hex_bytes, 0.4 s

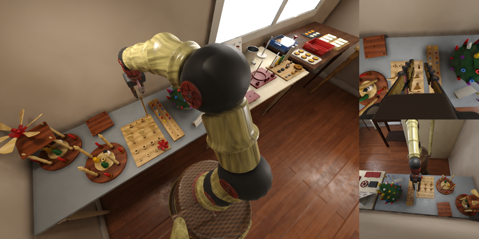R -238 557 553, -17 94 30, 84 -2 54, 30. Base. Camera 1590, 0 84 54, 100 0 0

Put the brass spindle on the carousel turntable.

7C980388781B80381AC69800800800
